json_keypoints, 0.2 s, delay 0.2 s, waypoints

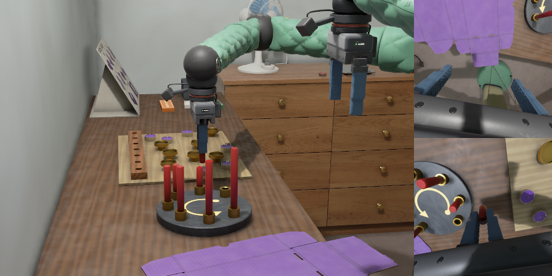R 747 -88 125, 0 0 -100, 7 -100 0, 14. L 518 293 324, 0 0 -100, 0 -100 0, 110. Base. Camera 843 1270 548, -8 -96 -28, -100 8 0
{"right": {"points": [746.9, -87.8, 244.8, 746.0, -71.0, 124.7, 748.3, -105.4, 124.8]}, "left": {"points": [518.1, 293.4, 443.9, 517.8, 228.5, 323.8, 517.6, 358.5, 323.9]}, "base": [0.0, 0.0, 0.000]}

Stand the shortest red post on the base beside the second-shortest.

{"right": {"points": [702.7, -14.5, 229.8, 701.9, -0.8, 109.8, 703.8, -28.2, 109.8]}, "left": {"points": [517.9, 292.8, 444.1, 517.8, 228.0, 324.0, 517.7, 358.0, 324.2]}, "base": [0.2, 0.4, 0.000]}
